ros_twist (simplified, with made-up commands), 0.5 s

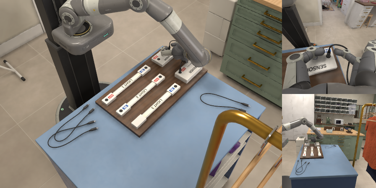R 417 321 928, -89 21 -41, 23 97 0, 25, tips 0 -25 158, 30 120 161, 0 24 160, -30 124 157. Base. Camera 1172 -620 1988, -46 43 -77, 72 70 -3

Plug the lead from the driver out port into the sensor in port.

twist: {linear: {x: 0.000, y: 0.000, z: 0.000}, angular: {x: 0.00, y: 0.00, z: 0.00}}
gripper: {position: 0.011}
thumb: {thumb_x: 0.000, thumb_y: 0.006, thumb_z: 0.000}
index: {index_x: 0.000, index_y: 0.000, index_z: 0.000}
middle: {middle_x: 0.000, middle_y: -0.015, middle_z: 0.000}
ring: {ring_x: 0.000, ring_y: 0.000, ring_z: 0.000}
cmd_vel: {linear: {x: 0.000, y: 0.000}, angular: {z: 0.000}}
